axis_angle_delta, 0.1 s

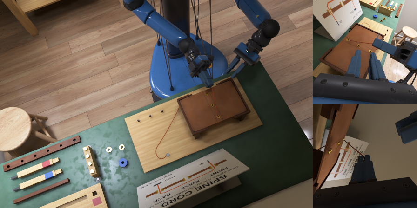R 512 -96 189, 100 3 4, -5 61 79, 3. L 519 -3 228, 29 -80 -53, -94 -34 0, 22. Base. Camera 997 -394 1375, -38 5 -92, 36 93 -10

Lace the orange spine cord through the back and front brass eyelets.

right position: -0.3 0.2 -0.2; rotation: 1.00 0.05 0.05 25.3; gripper: 0.4
left position: 0.1 2.1 -0.7; rotation: 0.94 0.05 0.34 0.2
base: 0.0 0.0 0.0
